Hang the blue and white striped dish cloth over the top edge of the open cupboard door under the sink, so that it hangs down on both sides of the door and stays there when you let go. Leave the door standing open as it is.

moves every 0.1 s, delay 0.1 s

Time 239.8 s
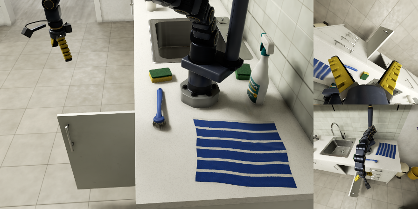C537 R422623482499600496444502583088e470566486

hold
R502501495500499502500e504495504
R505503486499497505500e510487511
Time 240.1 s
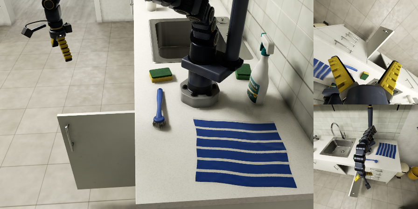C537 R422623482498600496444502583088e470566486

R510505475498494509500e515484517
R514506467496493512500
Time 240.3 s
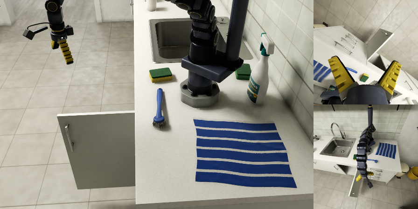C537 R423624478494600495442500581088e472564488

R514504468496493510500
R508502483498496505500e504492507
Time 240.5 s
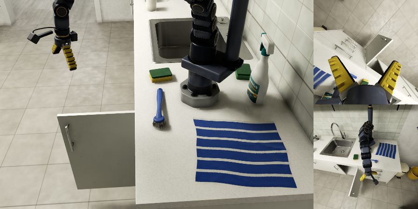C537 R427625470486599492437497578088e476561492

R502501496e498490503
Re496491501
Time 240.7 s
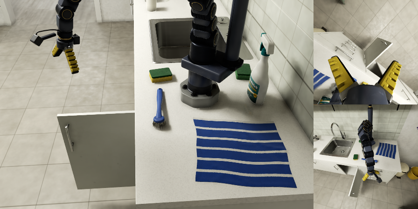C537 R428625468483598490435496576088e477559494

hold
Re498493499
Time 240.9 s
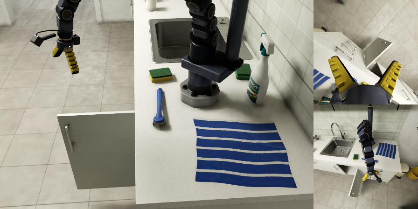C537 R428626468483598491435496576088e476557493

R500500500
Re498493496
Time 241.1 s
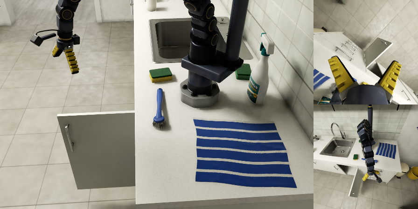C537 R428625468483598490436496576088e475556493

R501501500
Re499495495
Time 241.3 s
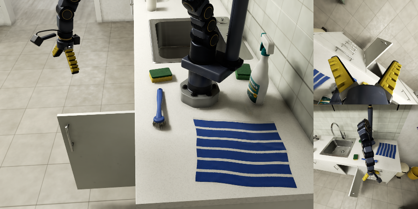C537 R428626468483598490435496576088e475554492

hold
Re500495493
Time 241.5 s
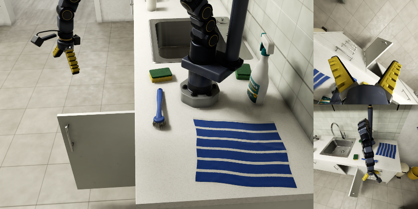C537 R428626468483598490435496576088e475553491

R500500500
Re501497493
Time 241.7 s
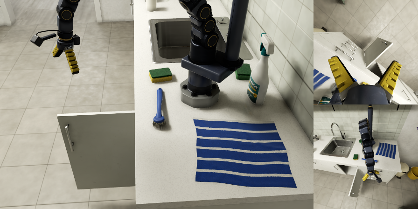C537 R428626468483598490436496576088e475552490

hold
Re502499493
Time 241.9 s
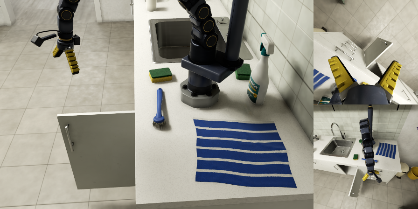C537 R428626468483598490436496576088e475552488

hold
Re503501493
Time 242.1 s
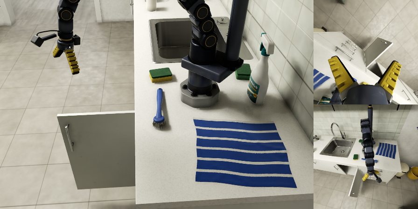C537 R428626468483598490435496576088e476552487

R501500500
Re503503493
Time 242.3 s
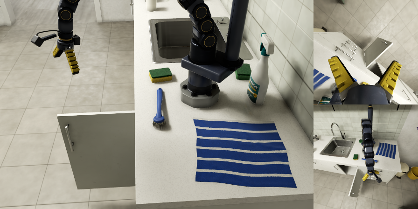C537 R428626468483598490435496576088e476552486

Re504504492
hold
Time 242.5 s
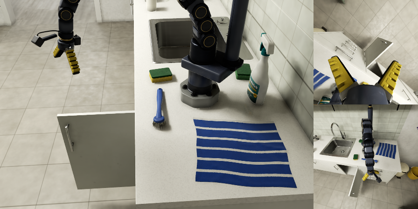C537 R428625468483598490435496576088e477552485

R500502501500500499500e503507493
R500501500e503507495
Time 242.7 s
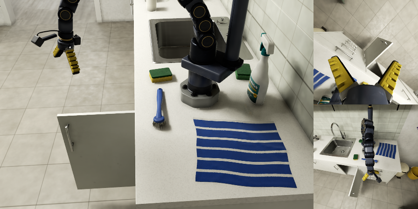C537 R428626468483598490435496576088e478553482

R500501499500500500496e504506495
R508503484497497504500e515504486
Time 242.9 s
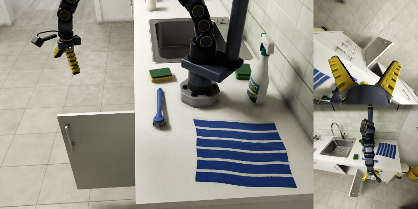C537 R428626468483598490435496576088e479554482

R518507465494493510497
R525510456493491513500
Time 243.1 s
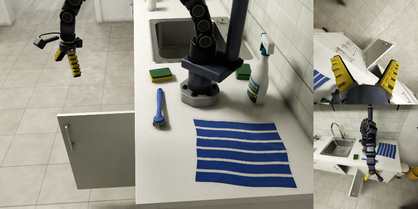C537 R430627463479597487433496574083e481555479

R529510454493491513500
R532510455492491512500
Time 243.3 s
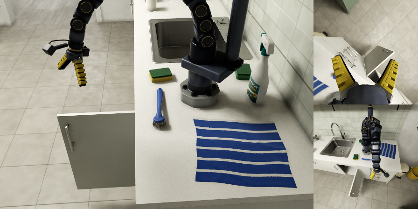C537 R436629453471594480429493570083e488555473

R534510456492491511496
R533510460493492509500
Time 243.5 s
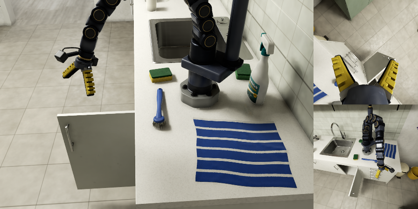C537 R443631444464589473425490566081e495554468

R531510466493493507500
R530509469493494506500
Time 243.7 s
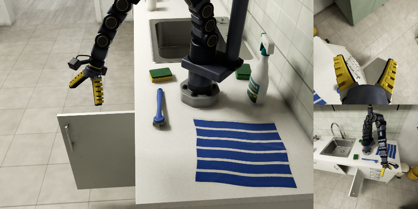C537 R450633435460585466422488562080e498554466

R530509472494494506500
R531509474495494505500
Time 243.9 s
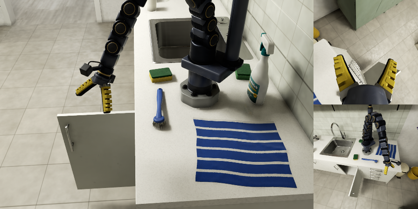C537 R456635429458582461420488559080e498554467

R533509474494494504496e497514503
R538510471493494504500e499519499
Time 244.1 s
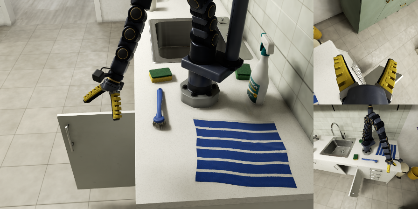C537 R463638424457579456418487556079e497556469

R543512470493493504497e500524496
R546513471493493504500e502526493
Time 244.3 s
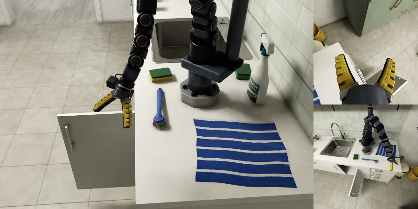C537 R472640417457575450416487553075e497560469

R547513473494493503500
R549514476495493501500
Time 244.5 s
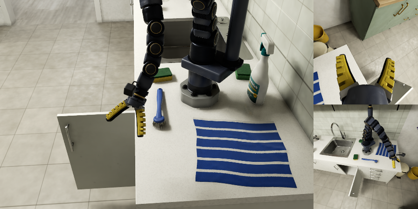C537 R482643411458571444414488549075e498566467

R549515479495493500496
R550515482495493500500e515524482
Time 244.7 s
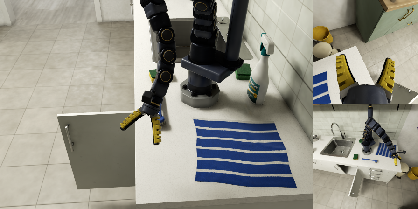C537 R493646406461569439411489545073e500571464

R551515484496493500500
R552516486497493499500
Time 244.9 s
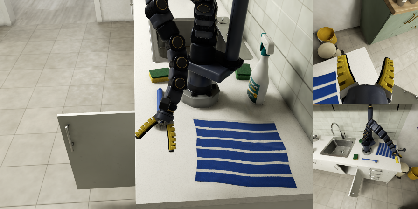C537 R504649402464567435409490540072e503577460

R552516488498494498496
R553517491498494498500e528517478
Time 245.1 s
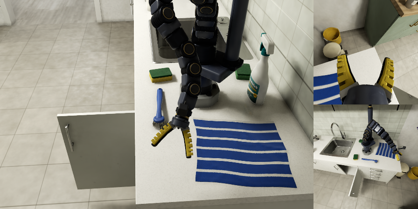C537 R515653399468566432407492536070e507581456

R552517495498493498497e534512476
R553518498498493498500e534515479
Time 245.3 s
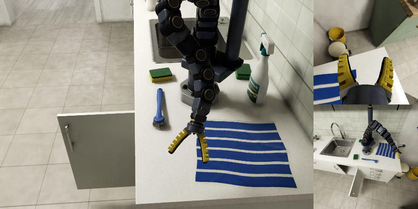C537 R527657397472565430405493532068e513585451

R552519500498493498500e532521484
R551521504498493498500e537519484
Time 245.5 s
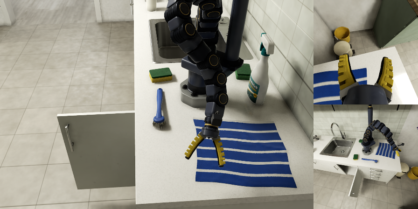C537 R538661397477565427404495527067e521588446

R550522508497494498496e540520485
R549525511497494499500e538526489
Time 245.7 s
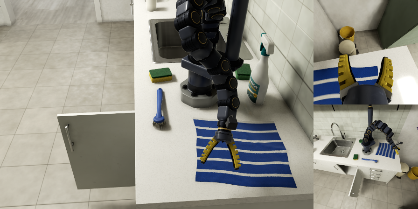C537 R549665398481564425402497522065e528593443

R545527514497494499500e535530494
R536530516497495499500e537529494
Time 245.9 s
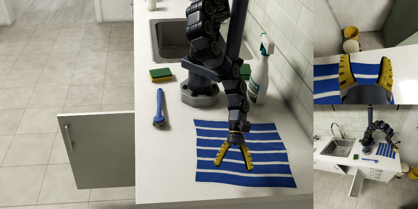C537 R560671400485562423402498517065e537598440

R527529516497496499500e533527495
R515524513497497499500e521524498
